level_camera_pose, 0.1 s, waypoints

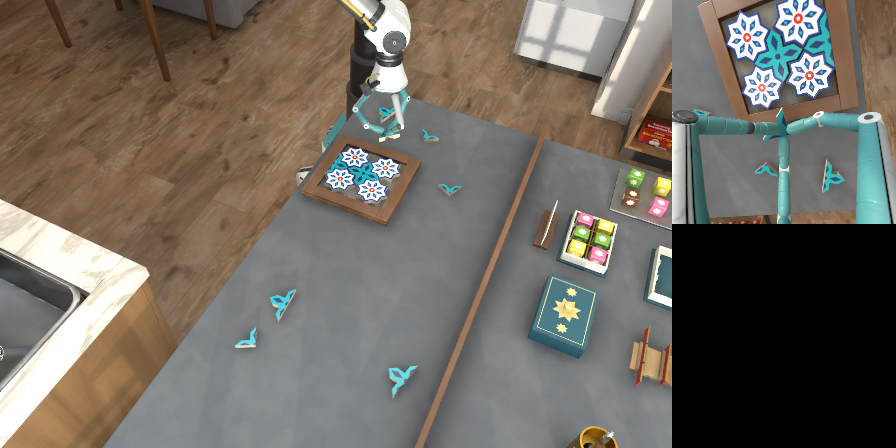R 123 913 1007, 3 99 -15, -32 16 93, 10, tips 0 -12 167, 10 5 168, -9 6 167. Base. Camera 967, 0 78 63, 100 0 0
R531728502503599485468516593010t500500500i500500500m500500500 B500500500

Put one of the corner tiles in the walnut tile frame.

R512731503501599488468512594000t500503498i496497498m504497498 B501500500
